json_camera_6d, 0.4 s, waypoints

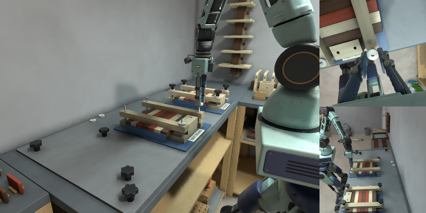R 178 -30 883, 0 95 32, 54 -27 80, 28. Base. Camera 401, 0 -95 -32
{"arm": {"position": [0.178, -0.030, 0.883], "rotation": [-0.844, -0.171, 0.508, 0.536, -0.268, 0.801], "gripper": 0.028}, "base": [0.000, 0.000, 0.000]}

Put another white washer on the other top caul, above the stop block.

{"arm": {"position": [0.177, -0.023, 0.886], "rotation": [-0.844, -0.172, 0.508, 0.536, -0.276, 0.798], "gripper": 0.000}, "base": [0.000, 0.000, 0.000]}
